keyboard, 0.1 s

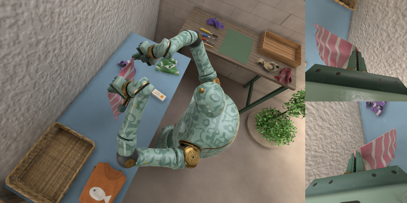R -20 619 552, -66 67 33, 61 74 -29, 3. L -119 617 344, -66 67 33, -61 -74 29, 4. Base. Camera 1148, 11 90 43, 99 -12 0

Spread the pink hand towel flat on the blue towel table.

R> x3 L> x4
